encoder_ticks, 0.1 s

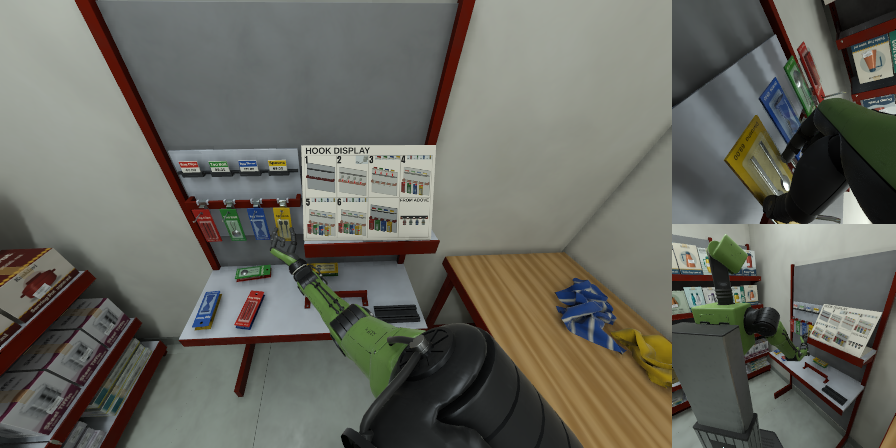R joints 30 16 38 46 -96, 705 -369 300, 62 -58 52, 69 73 -1, 26, tips 15 18 124, 15 73 125, 6 45 63, -11 43 56. Torso joints 844. Base. Head -44 38. Camera 112 -61 832, 56 -55 -62, -70 -71 0
2389,2225,2478,2576,960,26,15,18,124,15,73,125,6,45,63,-11,43,56,844,0,0,2048,1543,2481

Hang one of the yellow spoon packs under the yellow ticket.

2393,2226,2477,2569,964,10,14,28,122,16,62,123,6,45,63,-11,43,56,844,0,0,2048,1544,2481
